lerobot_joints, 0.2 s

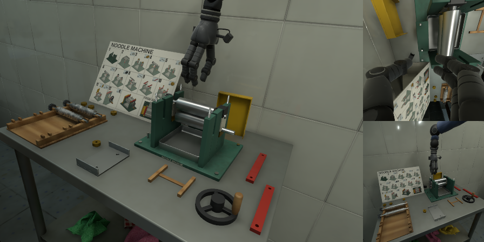R joints 91 56 -111 82 -67 7 -28, 813 -533 1017, 3 8 -100, -81 58 3, 52, tips 0 -38 177, 15 36 178, -15 36 178. Torso joints 916. Camera 60 -482 1193, 91 -1 -42, 3 -100 8
{"j1.pos": 91.4, "j2.pos": 56.2, "j3.pos": -110.6, "j4.pos": 82.0, "j5.pos": -67.2, "j6.pos": 6.6, "j7.pos": -27.7, "grip.pos": 34, "thumb_x.pos": 0.0, "thumb_y.pos": -37.7, "thumb_z.pos": 176.8, "index_x.pos": 15.2, "index_y.pos": 36.5, "index_z.pos": 178.2, "middle_x.pos": -15.2, "middle_y.pos": 36.2, "middle_z.pos": 178.0, "t1.pos": 916.1}

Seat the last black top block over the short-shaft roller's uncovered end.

{"j1.pos": 89.7, "j2.pos": 52.1, "j3.pos": -108.6, "j4.pos": 74.3, "j5.pos": -65.7, "j6.pos": 9.0, "j7.pos": -26.6, "grip.pos": 34, "thumb_x.pos": 0.0, "thumb_y.pos": -37.9, "thumb_z.pos": 176.8, "index_x.pos": 15.2, "index_y.pos": 36.8, "index_z.pos": 178.1, "middle_x.pos": -15.2, "middle_y.pos": 36.5, "middle_z.pos": 178.0, "t1.pos": 915.8}
